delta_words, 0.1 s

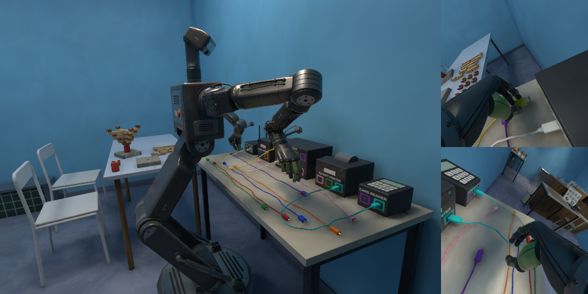R 273 349 870, 11 99 -6, 17 -8 -98, 28, tips 15 25 124, 24 68 125, 6 68 125, -10 40 66, -22 39 60. L 103 402 1592, 13 98 13, 47 6 -88, 8, tips 13 -32 125, 25 -58 126, 3 -53 126, -10 -43 56, -22 -42 51. Base. Camera 444, -1 24 97, 100 5 0

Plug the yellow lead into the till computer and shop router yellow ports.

R right 0 open 1t500500500i500500500m500501500r500500499l500500500 L right 12 up 1 away 4 tipaway 1 cw 2 tipright 2 close 8t505470488i496516494m503514493r500500500l501501501 B500500500
